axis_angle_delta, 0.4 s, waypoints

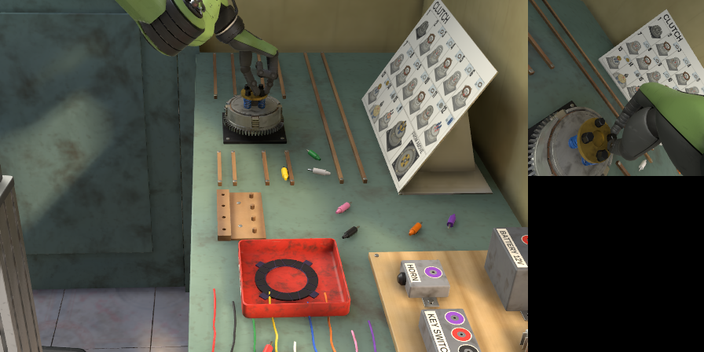R 353 -538 107, -22 -12 -97, 34 -94 4, 0, tips 12 36 124, 16 58 125, 6 44 67, -10 41 60. Base. Camera -1148 -604 814, 85 3 -53, 5 -100 3

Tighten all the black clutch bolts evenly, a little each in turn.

position: -0.3 -0.1 0.0; rotation: -0.06 -0.30 -0.95 51.4; thumb: 0.6 0.4 -0.1; index: 0.0 -0.5 -0.1; middle: 0.0 0.0 0.2; ring: 0.0 0.0 0.1
base: 0.0 0.0 0.0
